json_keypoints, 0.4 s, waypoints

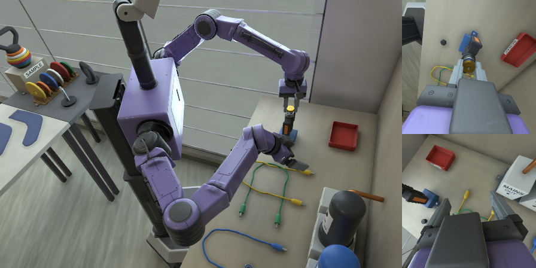R 539 -213 1024, 68 16 -71, 23 -97 0, 94. L 564 8 1043, 0 0 -100, 99 -17 0, 28. Base. Camera 325 -840 1838, -10 69 -72, 99 0 -14
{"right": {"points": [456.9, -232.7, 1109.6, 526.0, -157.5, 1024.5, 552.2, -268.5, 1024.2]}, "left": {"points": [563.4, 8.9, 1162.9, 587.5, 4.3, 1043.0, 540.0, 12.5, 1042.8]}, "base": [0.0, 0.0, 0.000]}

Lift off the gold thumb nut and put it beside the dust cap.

{"right": {"points": [457.1, -231.9, 1109.8, 526.1, -156.8, 1024.6, 552.4, -267.8, 1024.4]}, "left": {"points": [558.1, 14.1, 1187.9, 573.0, 11.3, 1068.0, 543.4, 17.2, 1067.9]}}
